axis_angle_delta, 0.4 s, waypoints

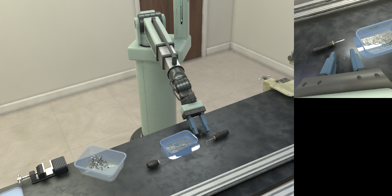R 743 437 20, 65 51 -57, 62 -79 0, 40. Camera 1733 593 792, -80 -31 -52, -32 94 -7

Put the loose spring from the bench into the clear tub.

position: 0.1 0.0 -0.2; rotation: 0.99 0.03 0.15 0.1
